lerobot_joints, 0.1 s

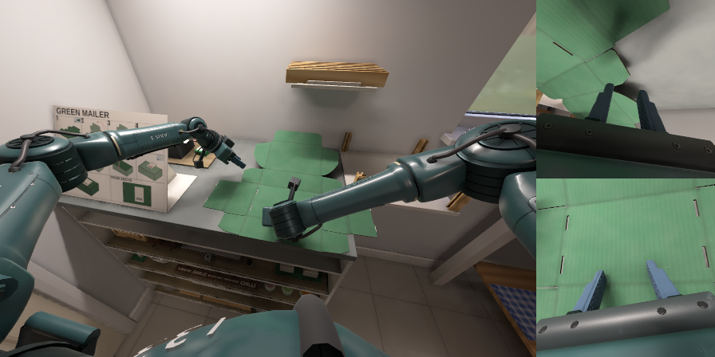R joints 98 4 -120 106 -134 68 -68, 468 43 19, 64 9 -76, 14 -99 0, 61. L joints 87 45 -97 69 -69 46 -33, 648 237 69, 42 -46 -78, 74 67 1, 36. Torso joints 402. Base. Head 12 40. Camera 111 16 460, 75 16 -64, 20 -98 0
{"right_j1.pos": 97.7, "right_j2.pos": 4.1, "right_j3.pos": -120.1, "right_j4.pos": 105.7, "right_j5.pos": -134.4, "right_j6.pos": 68.4, "right_j7.pos": -68.5, "right_grip.pos": 55, "left_j1.pos": 86.5, "left_j2.pos": 45.0, "left_j3.pos": -96.7, "left_j4.pos": 68.9, "left_j5.pos": -69.0, "left_j6.pos": 46.3, "left_j7.pos": -33.1, "left_grip.pos": 33, "t1.pos": 401.7, "forward.pos": 0.0, "left.pos": 0.0, "turn_left.pos": 0.0, "pan.pos": 11.6, "tilt.pos": 39.7}

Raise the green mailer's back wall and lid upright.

{"right_j1.pos": 96.6, "right_j2.pos": 3.7, "right_j3.pos": -120.8, "right_j4.pos": 106.1, "right_j5.pos": -135.5, "right_j6.pos": 68.7, "right_j7.pos": -67.2, "right_grip.pos": 88, "left_j1.pos": 86.4, "left_j2.pos": 44.8, "left_j3.pos": -96.7, "left_j4.pos": 68.5, "left_j5.pos": -68.9, "left_j6.pos": 46.4, "left_j7.pos": -33.4, "left_grip.pos": 33, "t1.pos": 401.0, "forward.pos": 0.0, "left.pos": -0.1, "turn_left.pos": 0.0, "pan.pos": 11.6, "tilt.pos": 39.6}
